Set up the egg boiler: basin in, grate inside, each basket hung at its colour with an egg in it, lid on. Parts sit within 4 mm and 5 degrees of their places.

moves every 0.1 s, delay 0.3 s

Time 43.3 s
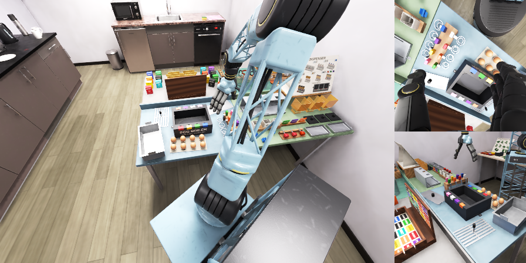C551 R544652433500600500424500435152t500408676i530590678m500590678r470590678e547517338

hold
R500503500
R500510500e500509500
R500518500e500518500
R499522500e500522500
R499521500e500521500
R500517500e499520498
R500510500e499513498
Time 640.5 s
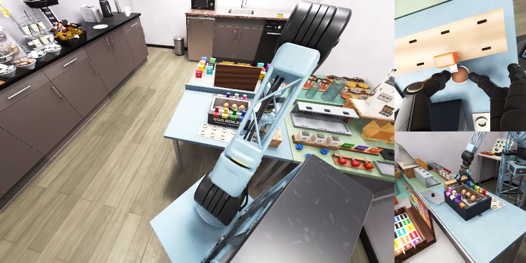C551 R613692412521598498452509413042t500465676i530614665m500531678r470617664e567532351

Rr500505496
Ri500502498
hold
Rr500501499
R500500500498499501500
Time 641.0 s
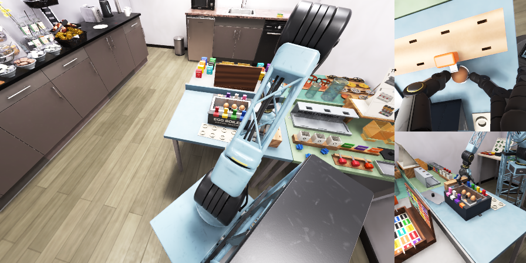C551 R613692412521598498452509413042t500466676i530624657m500532678r470624657e567532351

R500501501496498502500
R501501501495497502500
R501501502495497502500
R501501502494497503500
R501502502494496503500e513509503
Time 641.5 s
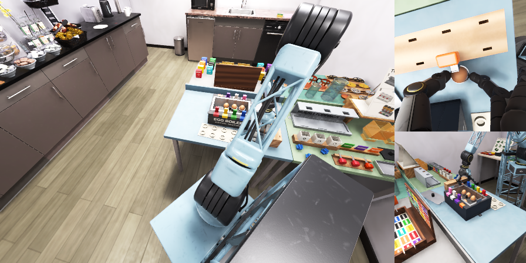C551 R613692412519598494454504411042t500466676i530625657m500532678r470625657e569534352

R501502502494496502500
R501501502494497502500e512509502
R500501502496498501500
hold
hold
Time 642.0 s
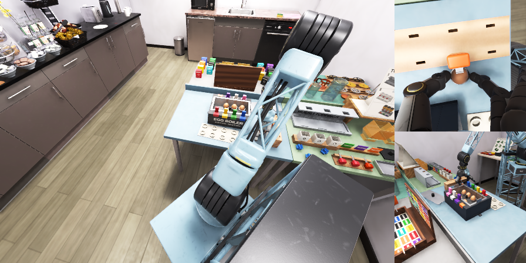C551 R614693413516598484460492409042t500466676i530625657m500532678r470625657e575538353

R500499500500500500500
hold
hold
hold
hold
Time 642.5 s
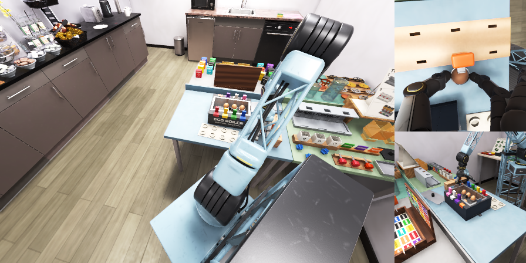C551 R614693413515597483461490409042t500466676i530625657m500532678r470625657e575539354

Rt500504500m500497500
Rt500505500m500496500
Rt500505500m500496500
Rt500505500m500496500
Rt500501500m500500501
Rt500503499i500498501m500496499r500498501
Rt500505498i500493506m500491497r500495505
Rt500507498i500493506m500487496r500493506
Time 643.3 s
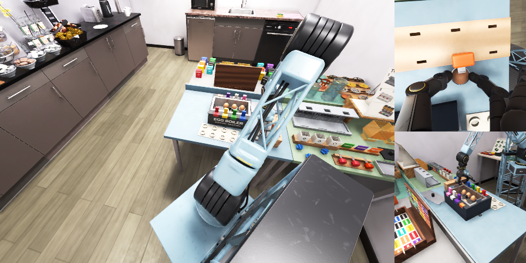C551 R614693413516597483461490409034t500471676i530625657m500529678r470625657e575539354

Ri500492506r500492506
Rt500507498i500492506r500492506
Rt500508498i500492506r500492506
Ri500492505r500492505
Ri500492505r500492505
